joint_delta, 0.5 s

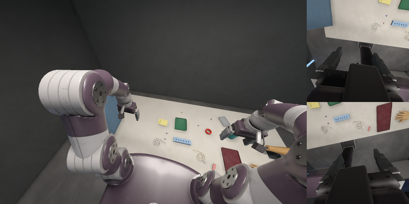R joints 28 0 -3 130 0 53 -28, 292 -311 556, 0 0 -100, 0 -100 0, 94. L joints 13 -2 16 124 0 42 -14, 327 248 497, 0 0 -100, -2 -100 0, 94. Torso joints 950. Base. Camera 16 19 1044, 64 16 -75, 24 -97 0

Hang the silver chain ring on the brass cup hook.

L374582577494500344432489 B500500500
